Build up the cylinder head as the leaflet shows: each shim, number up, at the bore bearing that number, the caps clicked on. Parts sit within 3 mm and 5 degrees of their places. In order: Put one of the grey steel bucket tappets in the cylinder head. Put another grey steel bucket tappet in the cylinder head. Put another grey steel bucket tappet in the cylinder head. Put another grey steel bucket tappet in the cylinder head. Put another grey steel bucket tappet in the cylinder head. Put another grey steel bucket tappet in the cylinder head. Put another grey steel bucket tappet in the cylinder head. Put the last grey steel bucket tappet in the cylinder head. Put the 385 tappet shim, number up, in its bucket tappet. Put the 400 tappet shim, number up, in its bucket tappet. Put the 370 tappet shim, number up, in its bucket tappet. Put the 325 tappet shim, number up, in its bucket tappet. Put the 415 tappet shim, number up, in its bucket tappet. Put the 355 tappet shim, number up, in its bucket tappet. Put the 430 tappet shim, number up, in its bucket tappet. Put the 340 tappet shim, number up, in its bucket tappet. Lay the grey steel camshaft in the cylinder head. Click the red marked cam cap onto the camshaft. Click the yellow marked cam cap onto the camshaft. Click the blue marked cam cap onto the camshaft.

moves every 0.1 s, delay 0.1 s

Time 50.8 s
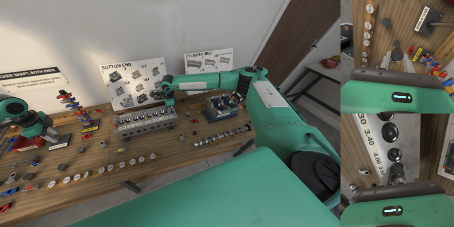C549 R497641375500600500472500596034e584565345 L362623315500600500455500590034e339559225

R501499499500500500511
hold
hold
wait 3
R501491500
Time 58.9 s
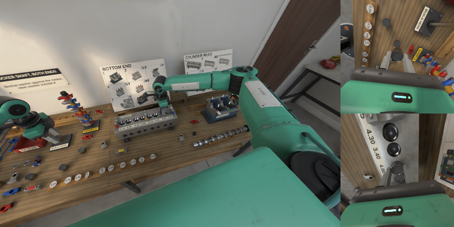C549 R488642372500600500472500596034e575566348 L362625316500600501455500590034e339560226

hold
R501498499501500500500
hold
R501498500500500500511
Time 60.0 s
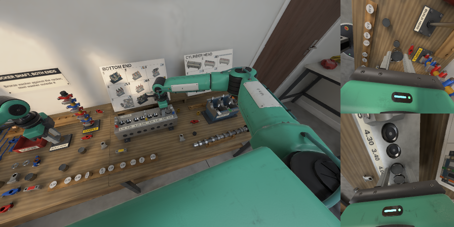C549 R488643372501600500472500596045e575567347 L362625315500600500455500590034e339560225

R502499499
hold
R502499500
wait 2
R501492499 L508498503
R501482499 L516497508500501500500
R501469498 L527496515500502500500
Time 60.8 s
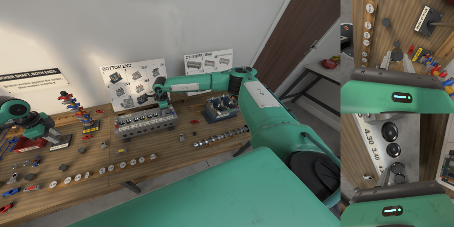C549 R488641372501600500472500596045e575566347 L363625316500600500455500590034e339560226

R499462494 L538495522500503500500
R492477479 L543494525500504501500e510499541
R486500463 L544494525500504501500e512497542
R483514457 L544494526500503500500e514500541
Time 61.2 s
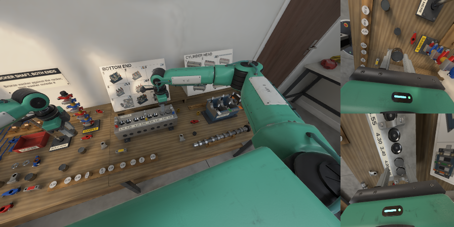C549 R486629368501600500472500596045e576561348 L377623325500600500460500591034e342560239

R483519456500500501500 L545494526500503500500e517500543
R484521455e482511501 L545495526500504500500e518501542
R484521455 L545495526501504500500e522500542
R483520456 L544497526501503500500
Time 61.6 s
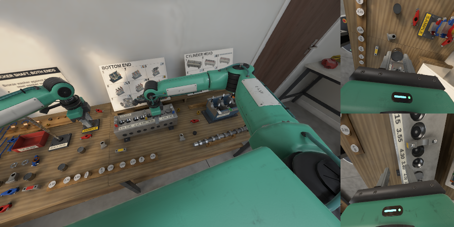C549 R479636349501600500472500596045e570564348 L397620336500600500465500594034e350559257

R484522455 L544501525500503500500
R484520456 L542507524500503500500
R483520456 L538513522501504500500
R483520456 L527513515
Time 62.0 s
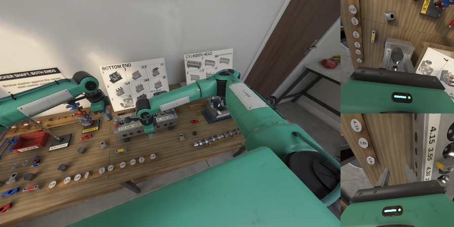C549 R471646330501600501472500596045e559571348 L416622348500600500469500595034e361561274

R483520455 L516510509500501500500
R484520457 L507504503
R485518460
R489513470499500501500 L501499499
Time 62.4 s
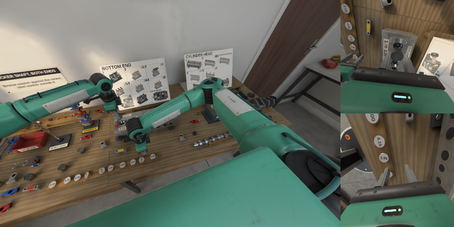C549 R463655311501600501472499596045e545580346 L424627353500600500472500596034e367564281

R493508481
R498504492
R500501497500500500500
R501499499
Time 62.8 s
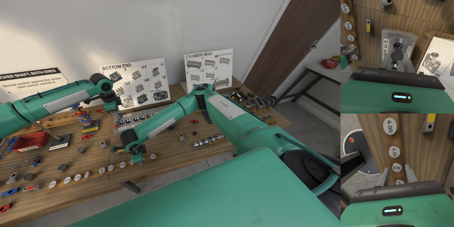C549 R459660302500600500472500596045e539584344 L424627353500600500472500596034e367564281

hold
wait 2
L500499499
L499499499
Le500497500
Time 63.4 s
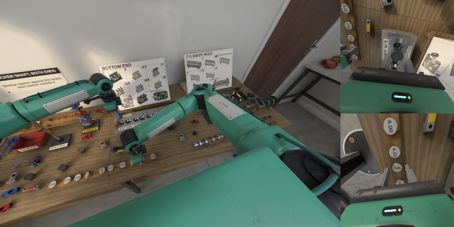C549 R459660302500600500472500596045e539584344 L424627353500600500472500596034e367564281

hold
hold
hold
L500507500
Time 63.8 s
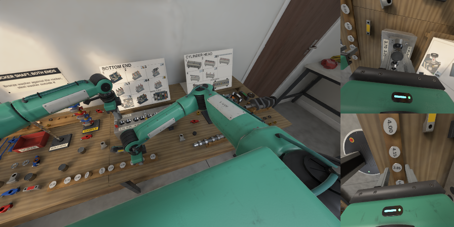C549 R459660302500600500472500596045e539585344 L424627353500600500472500596034e367563280

L500516500500499500500
L500523500
L500526500
L500522499
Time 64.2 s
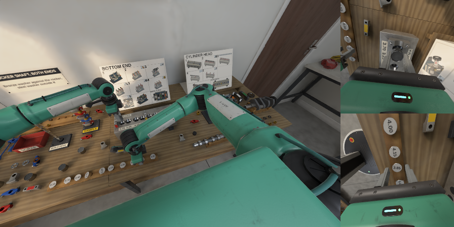C549 R459660302500600500472500596045e539585344 L424634353500600500471500596034e367567281

L501515499
L501511499
L501510499
L501505499
